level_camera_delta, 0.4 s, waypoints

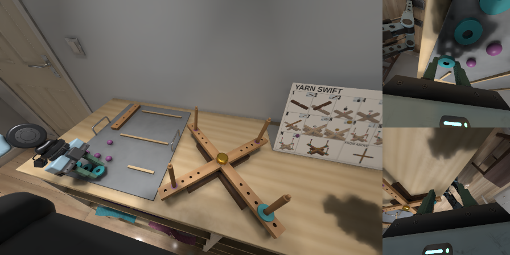R 448 257 91, -21 97 -11, 48 0 -87, 56. L -356 444 245, 50 87 -1, 3 0 100, 38. Base. Head 14 43. Camera 488, 0 68 73, 100 0 0

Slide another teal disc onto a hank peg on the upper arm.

R500500500 L618420483500549501490 B500500500 E499499
